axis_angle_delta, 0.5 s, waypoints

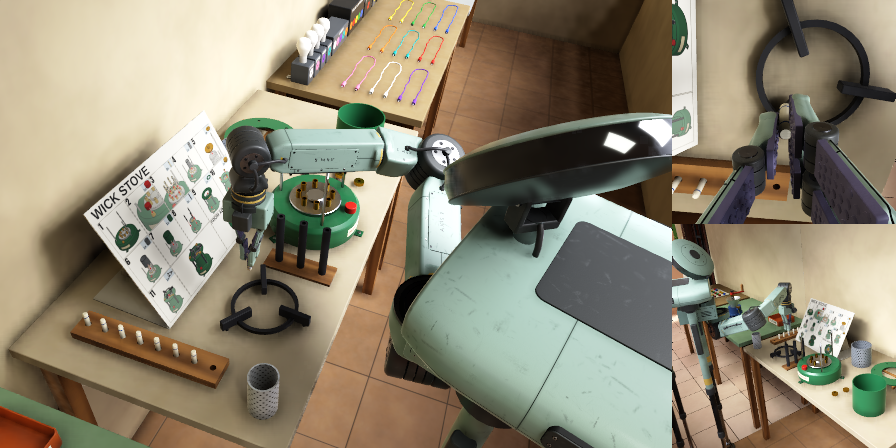R 628 -16 170, 0 1 -100, -91 -41 0, 6. Base. Camera 93 538 959, 39 -63 -67, -80 -60 10

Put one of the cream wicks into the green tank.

position: 4.3 -16.4 5.0; rotation: -0.21 -0.09 -0.97 2.9; gripper: 0.0
base: 0.0 0.0 0.0
